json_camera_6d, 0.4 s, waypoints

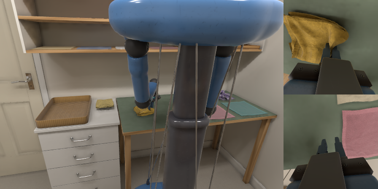R 401 18 1311, -4 82 57, 97 -11 23, 26. L 71 117 1358, -13 94 32, 93 0 37, 9. Base. Camera 620, 2 -93 -36
{"right": {"position": [0.401, 0.018, 1.311], "rotation": [-0.252, -0.562, 0.788, 0.967, -0.114, 0.228], "gripper": 0.026}, "left": {"position": [0.071, 0.117, 1.358], "rotation": [-0.349, -0.347, 0.871, 0.929, -0.003, 0.371], "gripper": 0.009}, "base": [0.000, 0.000, 0.000]}

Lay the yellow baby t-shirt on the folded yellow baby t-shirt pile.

{"right": {"position": [0.400, 0.018, 1.311], "rotation": [-0.252, -0.561, 0.788, 0.967, -0.115, 0.228], "gripper": 0.026}, "left": {"position": [0.067, 0.110, 1.354], "rotation": [-0.340, -0.363, 0.868, 0.927, 0.028, 0.375], "gripper": 0.004}, "base": [0.000, 0.000, 0.000]}
